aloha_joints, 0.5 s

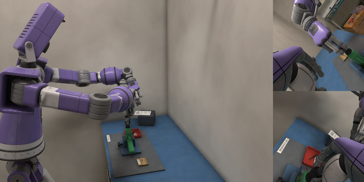R joints 88 25 -90 84 90 -48 -21, 490 35 175, 1 -1 -100, 26 96 -1, 20, tips 15 30 124, 24 64 125, 6 65 125, -10 40 61. L joints 76 32 -51 50 112 -78 -99, 588 153 235, 28 -32 -90, 18 94 -28, 23, tips 15 -28 124, 23 -66 126, 7 -66 125, -10 -40 66. Torso joints 525. Base. Camera 208 -1286 771, 24 93 -29, 96 -26 -4
[1.335, 0.551, -0.889, 0.868, 1.956, -1.363, -1.725, 0.24, 0.015, -0.028, 0.124, 0.023, -0.066, 0.126, 0.007, -0.066, 0.125, -0.010, -0.040, 0.066, 1.529, 0.437, -1.565, 1.459, 1.575, -0.843, -0.361, 0.21, 0.015, 0.030, 0.124, 0.024, 0.064, 0.125, 0.006, 0.065, 0.125, -0.010, 0.040, 0.061, 0.525, 0.000, 0.000, 0.000]

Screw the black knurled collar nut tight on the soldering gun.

[1.335, 0.550, -0.890, 0.868, 1.955, -1.363, -1.724, 0.24, 0.015, -0.027, 0.124, 0.023, -0.065, 0.126, 0.007, -0.066, 0.125, -0.010, -0.040, 0.065, 1.511, 0.425, -1.598, 1.732, 0.778, -1.089, 1.027, 0.05, 0.017, 0.051, 0.116, 0.022, 0.054, 0.122, 0.006, 0.055, 0.121, -0.010, 0.042, 0.057, 0.525, 0.000, 0.000, 0.000]
